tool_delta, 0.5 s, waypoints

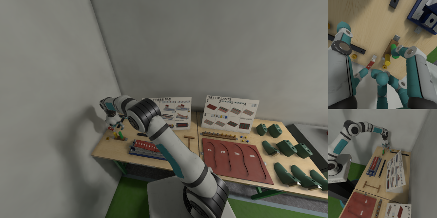R -373 699 529, -9 99 5, -62 -1 -79, 81, tips 0 -108 138, 45 -14 146, -9 -13 117, 13 -18 90, -45 -14 147. Base. Camera 1634, 0 69 72, 100 0 0

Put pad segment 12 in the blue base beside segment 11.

R415520546496489468501t500501500i500500500m499498496r499501504l500500500 B500499500
